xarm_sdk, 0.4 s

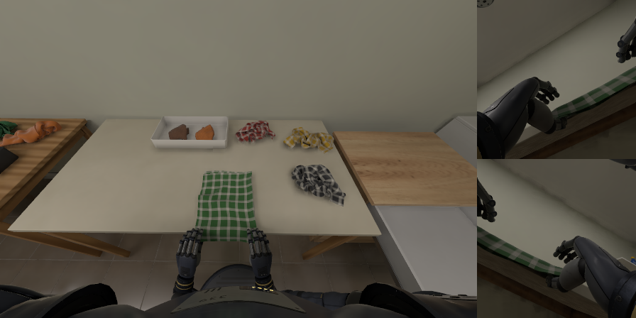R 296 -46 804, 97 21 -8, 8 2 100, 46, tips 15 17 124, 21 78 125, 4 79 125, -13 76 122, -27 78 109. L 296 147 803, 97 -21 -9, -9 2 -100, 47, tips 15 -17 124, 21 -79 125, 4 -80 125, -12 -77 122, -28 -79 109. Base. Head 0 50. Camera 127 0 1472, 64 0 -77, 0 -100 0
right.set_servo_cartesian([295.8, -46.4, 803.5, 94.8, 0.0, 101.9])
right.set_gripper_position(408)
right.move_thumb(15.2, 17.4, 124.3)
right.move_index(21.0, 77.6, 125.3)
right.move_middle(4.1, 79.4, 125.3)
right.move_ring(-12.6, 76.4, 121.7)
right.move_little(-27.1, 78.3, 109.1)
left.set_servo_cartesian([295.9, 147.4, 802.9, -95.2, -0.1, -101.9])
left.set_gripper_position(420)
left.move_thumb(15.1, -16.9, 123.9)
left.move_index(20.9, -79.0, 125.2)
left.move_middle(4.0, -79.7, 125.1)
left.move_ring(-12.3, -76.7, 121.8)
left.move_little(-27.6, -78.7, 109.3)
base.move(0.0, 0.0, 0.0)
head.move(-0.1, 50.1)

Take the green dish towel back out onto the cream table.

right.set_servo_cartesian([293.3, -46.9, 809.1, 94.8, 0.1, 101.9])
right.set_gripper_position(244)
right.move_thumb(15.5, 29.4, 122.7)
right.move_index(21.0, 70.2, 124.3)
right.move_middle(4.1, 74.3, 124.3)
right.move_ring(-12.6, 71.1, 121.8)
right.move_little(-27.1, 73.2, 109.1)
left.set_servo_cartesian([292.6, 148.4, 808.3, -95.2, -0.1, -101.9])
left.set_gripper_position(262)
left.move_thumb(15.3, -22.4, 123.9)
left.move_index(20.9, -71.6, 125.2)
left.move_middle(4.1, -71.2, 125.1)
left.move_ring(-12.3, -68.8, 121.8)
left.move_little(-27.8, -73.3, 109.4)
base.move(-0.2, 0.0, 0.0)
